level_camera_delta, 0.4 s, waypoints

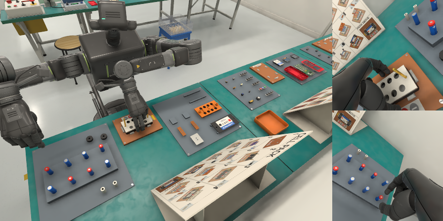R -363 490 294, 0 100 0, 50 0 -86, 10, tips 15 29 125, 15 65 126, 6 43 74, -10 40 66, -21 39 60. L -102 611 469, 2 100 1, -50 0 87, 73, tips 15 -3 124, 24 -91 125, 6 -91 125, -10 -40 63, -22 -40 56. Base. Camera 639, 4 75 66, 100 -5 0

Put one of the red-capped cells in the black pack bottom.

R642551485500500500501t500499500i500500500m500500500r500500500l500500499 L622444553500500500501t500501500i500500500m500500500r500500502l500501503 B500500500
